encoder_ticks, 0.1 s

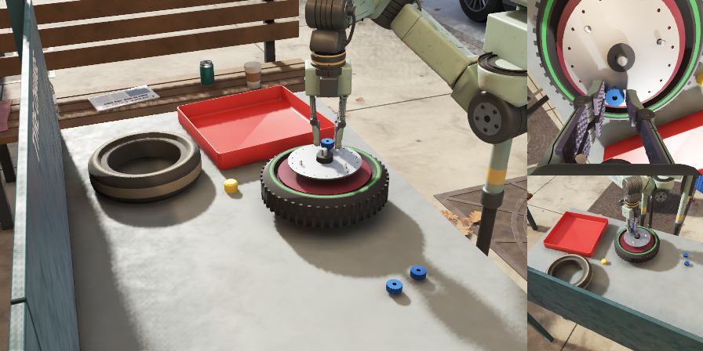R joints 74 115 -66 116 -56 98 161, 594 -49 1010, 0 0 -100, 93 -36 0, 27. Torso joints 599. Camera 1036 962 1547, -25 -83 -49, -95 31 -4
2894,3359,1297,3367,1407,3167,3877,27,599

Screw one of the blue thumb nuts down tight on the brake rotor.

2895,3360,1297,3367,1407,3167,3878,33,599
